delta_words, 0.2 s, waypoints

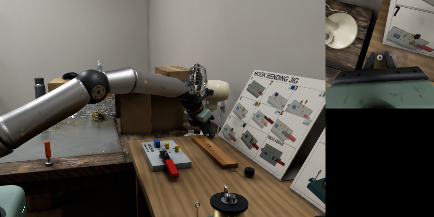R 179 356 1153, 46 84 30, 55 0 -83, 30. Base. Camera 374, 0 21 98, 100 1 0

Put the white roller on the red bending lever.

R left 1 B500500500
